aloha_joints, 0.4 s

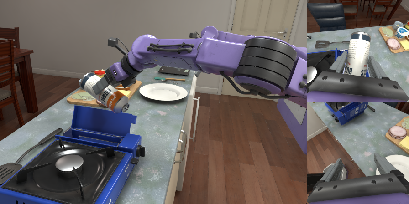R joints 133 88 57 113 100 72 -59, 497 -299 209, 38 59 -72, 86 -52 3, 94. L joints 117 23 61 74 77 46 24, 738 93 235, 72 -21 -66, -33 -94 -7, 64. Torso joints 782. Camera 432 824 522, 17 -90 -39, -98 -21 5
[2.045, 0.408, 1.057, 1.288, 1.339, 0.808, 0.428, 0.68, 2.316, 1.539, 0.993, 1.977, 1.745, 1.258, -1.035, 1.00, 0.782]

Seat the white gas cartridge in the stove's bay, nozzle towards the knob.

[1.993, 0.422, 0.941, 1.294, 0.975, 0.730, 1.006, 0.58, 2.316, 1.541, 0.993, 1.979, 1.744, 1.259, -1.035, 1.00, 0.782]
